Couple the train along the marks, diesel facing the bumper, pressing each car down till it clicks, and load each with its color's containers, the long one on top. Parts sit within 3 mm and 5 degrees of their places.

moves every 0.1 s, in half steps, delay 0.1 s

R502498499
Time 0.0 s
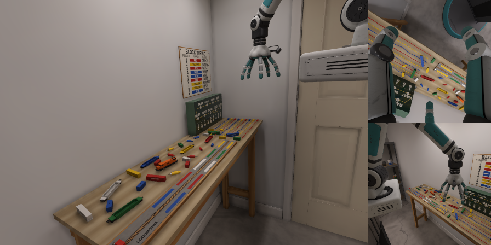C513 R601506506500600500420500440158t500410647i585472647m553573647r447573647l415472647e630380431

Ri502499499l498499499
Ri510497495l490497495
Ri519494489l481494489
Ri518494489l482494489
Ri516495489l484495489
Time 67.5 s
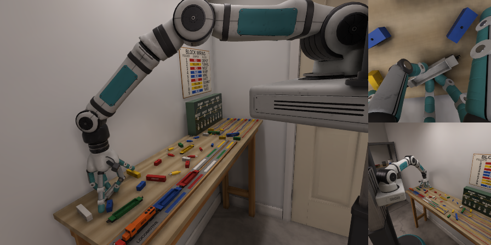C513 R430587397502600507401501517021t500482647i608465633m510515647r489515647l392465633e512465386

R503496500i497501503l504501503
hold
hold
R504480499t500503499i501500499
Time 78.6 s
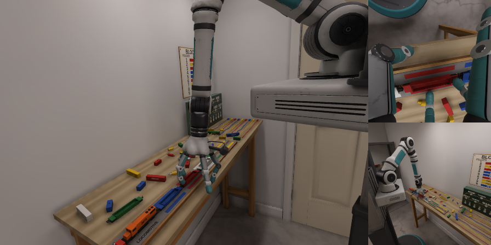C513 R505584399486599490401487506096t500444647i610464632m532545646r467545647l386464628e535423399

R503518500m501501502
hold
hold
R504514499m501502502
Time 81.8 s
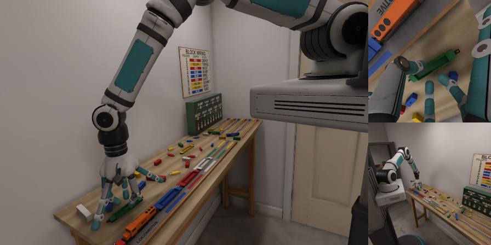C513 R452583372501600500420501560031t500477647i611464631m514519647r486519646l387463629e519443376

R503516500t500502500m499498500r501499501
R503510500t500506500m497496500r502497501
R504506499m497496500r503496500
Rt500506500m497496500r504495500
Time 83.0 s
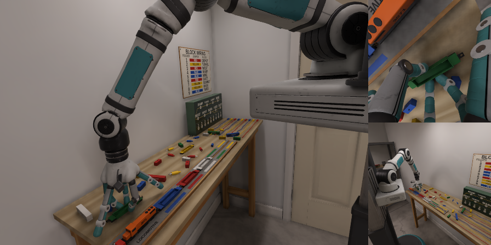C513 R452586372501600500420501560022t500482647i609465633m511516646r489516647l391464633e518446376

R536458533
R567460565500498500500i497501503l502501501
R588472587500496500500
R596484596
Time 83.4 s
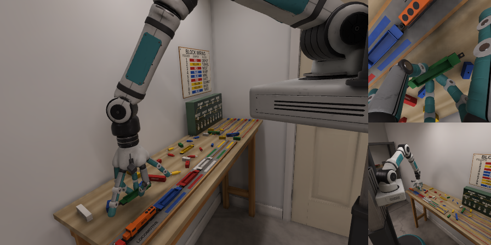C513 R461579382500600500419500559022t500482647i607465634m511516646r489516647l395466636e523437380

R600492598500498500500i501500499r500497498
R600494598
R599494596502498499500
R597494597502496499500
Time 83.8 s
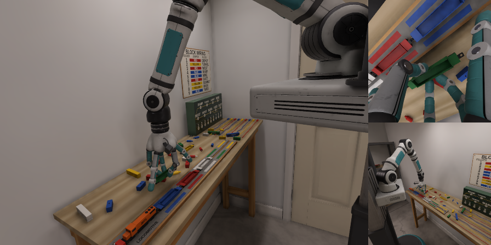C513 R482577402500600499418500558022t500482647i604466637m511516646r489516646l396466636e530426392

R599496599
R600498598502498499500
R600500598502498499500
R599500596
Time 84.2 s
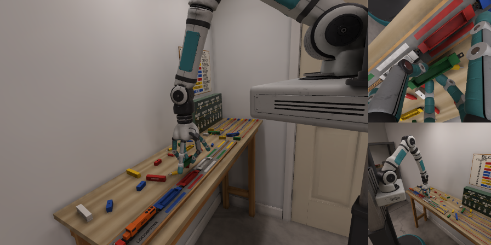C513 R505577426500600500417500556022t500482647i604466637m511516646r488516646l396466636e541420409

R599502599502498499500
R597504597502496499500
R594506593
R583510581500498500500
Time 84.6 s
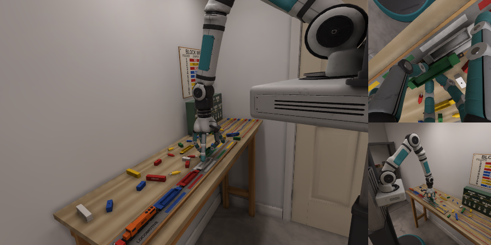C513 R523578444500600500416500554022t500482647i604466637m511516646r488516646l396466636e549419419

R557516555
R529520531r501498500
R510514510
R504504502502500499500
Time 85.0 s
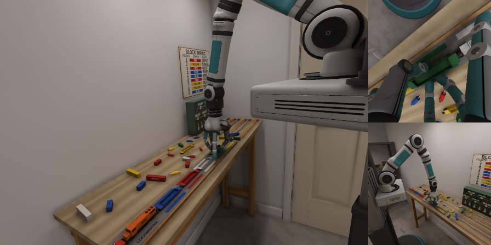C513 R533582454500600499415500553022t500482647i604466637m511516646r488516647l396466636e555422430

hold
hold
R500500500502500499500
R500504500502500496500
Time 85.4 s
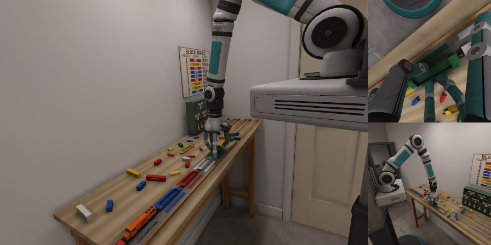C513 R533582454500600500415500553022t500482647i604466637m511516646r489516647l396466636e555422430

R503506500
R503504500
R503504500
R502504499
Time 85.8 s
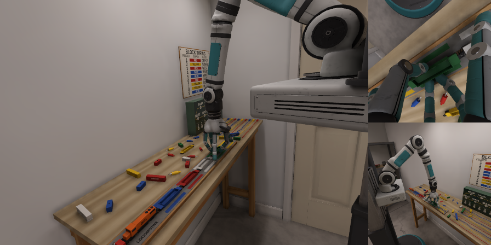C513 R533583455502600501415502553022t500482647i604466637m511516646r489516647l396466636e554424430

hold
R502502499
hold
R502500496t500503499i503499498m500498500r500498499
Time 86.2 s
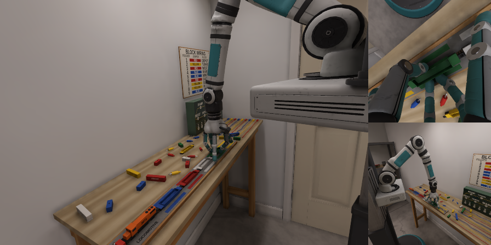C513 R533584454502600501415502553022t500482647i604466637m511516646r489516647l396466636e553424430

Rt500501500i501500499m500499500r500499500
R500498497t500499500i499500500m500501500r500501500
Ri499500501m501501500
Rt500499500r499501500
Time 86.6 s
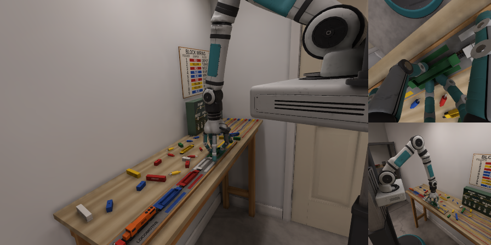C513 R532584454502600501415502553023t500481647i604466637m511516647r488517647l396466636e553424430

Rt500499500m501501500r499501500
Rt500497500m502503500r498503500
Rt500492500i502499498m504505500r496505500l497499498
Rt500490500i505498495m506508500r494507500l494498496
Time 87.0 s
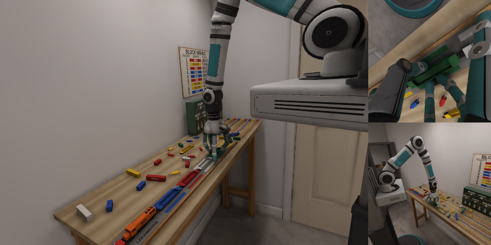C513 R532584454502600501415502553028t500479647i604466637m513518646r487518647l396466636e553424430

Rt500488500i507498494m507509500r493509500l493498495
Rt500489500m508510500r493509500l495498496
Rt500489499i504499496m508510500r493510499l497499497
Rt500489499i502500498m508510500r493510499
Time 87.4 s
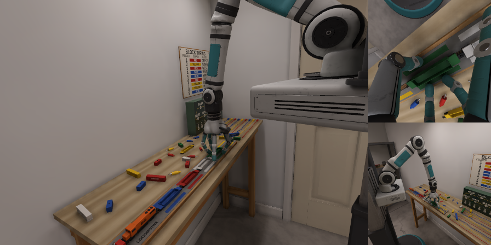C513 R532584454502600501415502553056t500464647i611464631m522529646r479529647l389464631e553424430

Rt500489500m507510500r493510500
Rt500488500m507510500r493510500l497499497
Rt500488500m508511500r493510500
Rt500490500m506509500r494508500
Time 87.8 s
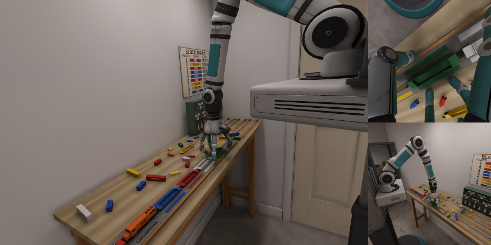C513 R532584454502600501415502553081t500452647i612464630m529539646r472539646l389464631e553424430

Rm503505500
hold
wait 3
R503496500t500504500m498497500r502497500l499500499
R503492500t500507500m496494500r504494500
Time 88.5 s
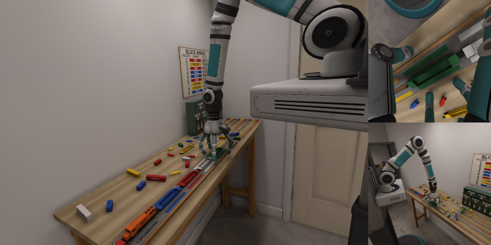C513 R532584454502600501415502553096t500444647i612464630m533546646r467545646l388464630e553424430

R503492498t500510500m494492500r506492500
Rt500511500m493491500r507491500
Rt500511500m493490500r507490500l498499498
Rt500512500m493490500r507490500
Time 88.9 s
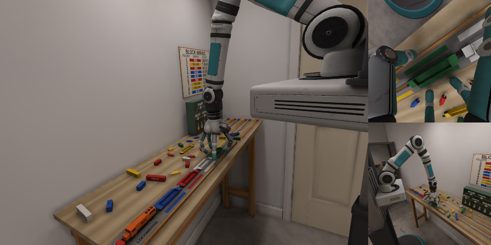C513 R533583454502600501415502553075t500455647i612464630m527537647r473537647l389464631e554424429

R502498499500500503500t500511500m493490500r507490500
Rt500511500m493490500r507491500
Rt500511500m493490500r507491500
Rt500502499m499499499r501499499
